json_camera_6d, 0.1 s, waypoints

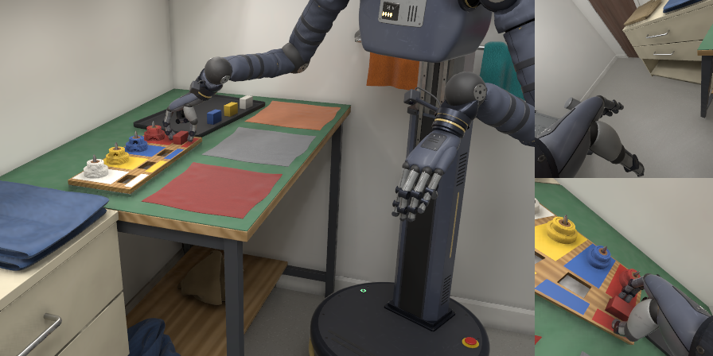R -242 -119 1757, -4 92 38, -94 -17 31, 39, tips 15 20 124, 24 74 125, 6 74 125, -10 40 62, -21 40 57. L 279 45 1166, 0 93 38, 71 -27 65, 96, tips 15 12 123, 21 -106 124, 4 -106 125, -13 -107 122, -28 -104 102. Base. Camera 596, 0 -93 -38
{"right": {"position": [-0.242, -0.119, 1.757], "rotation": [-0.346, 0.347, -0.872, -0.937, -0.167, 0.306], "gripper": 0.039, "thumb": [0.015, 0.020, 0.124], "index": [0.024, 0.074, 0.125], "middle": [0.006, 0.074, 0.125], "ring": [-0.010, 0.040, 0.062], "little": [-0.021, 0.040, 0.057]}, "left": {"position": [0.279, 0.045, 1.166], "rotation": [-0.703, -0.271, 0.657, 0.711, -0.265, 0.651], "gripper": 0.096, "thumb": [0.015, 0.012, 0.123], "index": [0.021, -0.106, 0.124], "middle": [0.004, -0.106, 0.125], "ring": [-0.013, -0.107, 0.122], "little": [-0.028, -0.104, 0.102]}, "base": [0.000, 0.000, 0.000]}

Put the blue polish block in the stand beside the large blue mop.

{"right": {"position": [-0.242, -0.119, 1.757], "rotation": [-0.338, 0.355, -0.871, -0.940, -0.165, 0.298], "gripper": 0.039, "thumb": [0.015, 0.020, 0.124], "index": [0.024, 0.075, 0.125], "middle": [0.006, 0.075, 0.125], "ring": [-0.010, 0.040, 0.066], "little": [-0.021, 0.039, 0.059]}, "left": {"position": [0.279, 0.044, 1.166], "rotation": [-0.703, -0.271, 0.657, 0.711, -0.265, 0.651], "gripper": 0.096, "thumb": [0.015, 0.012, 0.123], "index": [0.021, -0.106, 0.124], "middle": [0.004, -0.106, 0.125], "ring": [-0.013, -0.107, 0.122], "little": [-0.028, -0.104, 0.102]}, "base": [0.000, 0.000, 0.000]}
